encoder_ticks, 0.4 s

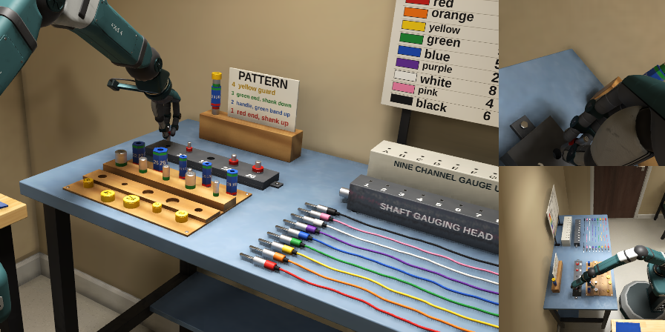R joints -12 45 77 15 -1, 759 170 54, 9 1 -100, 97 22 9, 2, tips 15 38 124, 24 55 126, 6 56 125. Torso joints 567. Base. Camera -227 -685 505, 79 49 -38, 55 -84 5
1906,2560,2929,2221,2042,2,15,38,124,24,55,126,6,56,125,567,0,0,2048

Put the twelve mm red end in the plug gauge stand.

1905,2567,2931,2205,2042,0,16,49,120,22,50,124,6,52,123,568,0,0,2048
